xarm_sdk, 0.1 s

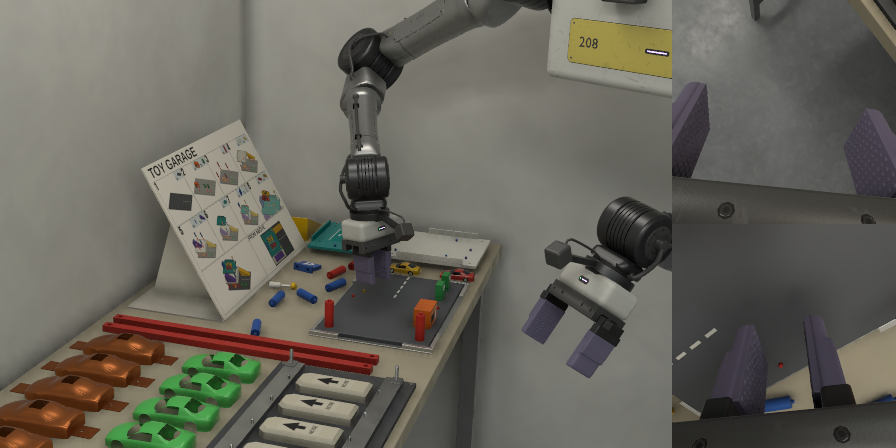R 296 -326 80, -1 11 -99, 100 6 -1, 28. L 465 198 181, 54 -19 -82, -34 -94 0, 94. Base. Camera 1451 893 724, -62 -72 -31, -76 65 2
right.set_servo_cartesian([296.3, -326.1, 80.2, -179.6, -6.6, 93.5])
right.set_gripper_position(257)
left.set_servo_cartesian([465.3, 197.7, 180.8, -179.8, -34.9, -19.9])
left.set_gripper_position(850)
base.move(0.0, 0.0, 0.0)

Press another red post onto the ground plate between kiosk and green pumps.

right.set_servo_cartesian([284.3, -366.1, 72.9, -179.6, 3.6, 76.7])
left.set_servo_cartesian([465.5, 197.8, 180.9, -179.7, -34.9, -19.9])
base.move(-0.1, 0.1, 0.0)
